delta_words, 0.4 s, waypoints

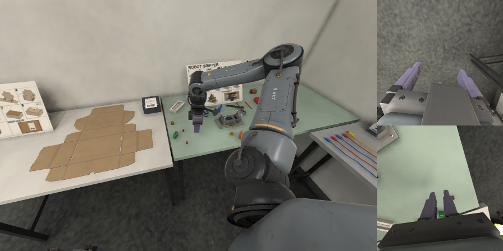R 45 563 560, 0 100 0, -1 0 -100, 20. L -321 674 1, 0 100 0, 10 0 99, 94. Base. Head -84 44. Camera 1448, 0 69 72, 100 0 0

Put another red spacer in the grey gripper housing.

R left 53 down 31 near 36 tipaway 0 L right 0 B500500500
